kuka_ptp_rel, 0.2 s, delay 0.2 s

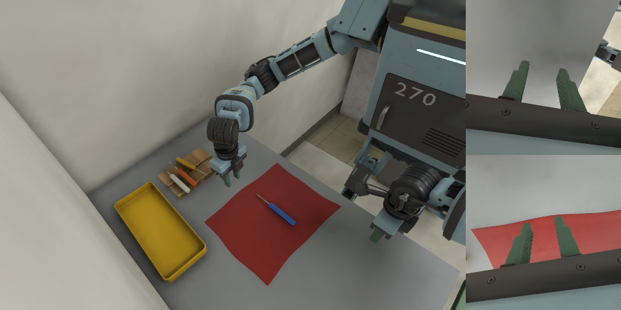R joints 48 47 -35 93 59 -97 113, 465 -358 69, -2 6 -100, -100 -5 1, 32. L joints 94 24 -105 116 73 -77 3, 339 59 90, 0 0 -100, -100 3 0, 40. Torso joints 493. Base. Camera 806 45 772, -44 -50 -74, -71 71 -6

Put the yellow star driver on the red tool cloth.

R: PTP_REL {A1 2.05, A2 1.61, A3 -0.21, A4 -7.94, A5 2.36, A6 2.29, A7 -8.43}
L: PTP_REL {A1 -0.18, A2 -0.03, A3 -0.09, A4 -0.15, A5 -0.03, A6 0.12, A7 -0.09}
